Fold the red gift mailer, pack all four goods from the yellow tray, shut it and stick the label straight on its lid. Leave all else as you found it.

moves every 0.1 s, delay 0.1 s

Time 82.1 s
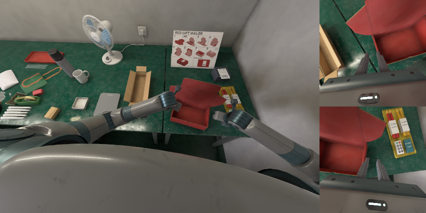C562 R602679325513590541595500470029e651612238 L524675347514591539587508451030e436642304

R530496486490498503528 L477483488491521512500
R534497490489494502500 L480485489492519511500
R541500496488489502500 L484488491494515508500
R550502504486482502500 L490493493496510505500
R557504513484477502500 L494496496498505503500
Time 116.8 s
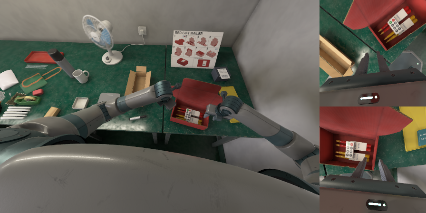C562 R590679324506597522595501469046e646615254 L515669342508597525568513428030e432634313

R567496479507496497500
R568498486501492498500
R569500492495490500500
R571501497490487501500
R572501500487486501500
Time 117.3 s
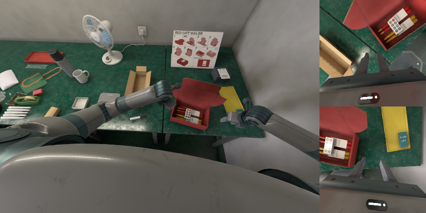C562 R617678318507596526597499478055e661595236 L515668343508597525568513428030e432634314

R572501501486485501500
R571501502486485502500
R569501504487486502500
R566501508488487501500
R556501519490489501500
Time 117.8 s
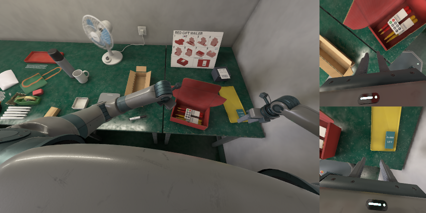C562 R645680318501600508600499497055e666584235 L515669342508597525568513428030e431634314

R545502532493492500500
R532506543496495500500
R523513549
R515525544
R509532535
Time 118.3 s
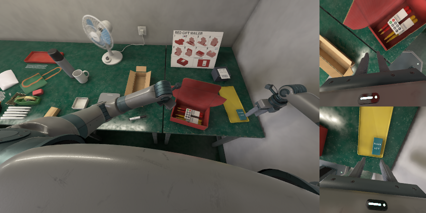C562 R661683332498600500600502506055e662589248 L515669342508597525568513428030e431634313

R504527521
R501516510
hold
hold
hold
